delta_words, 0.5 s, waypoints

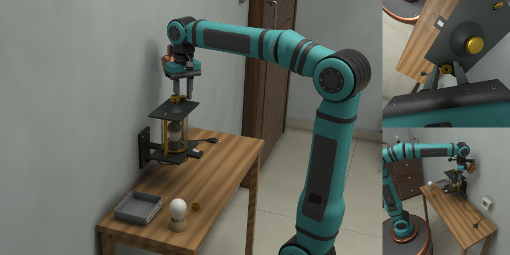R -20 632 1641, 0 100 0, -89 0 -46, 34. Camera 1662, 1 41 91, 100 -1 0

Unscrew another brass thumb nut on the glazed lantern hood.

R right 0 cw 72
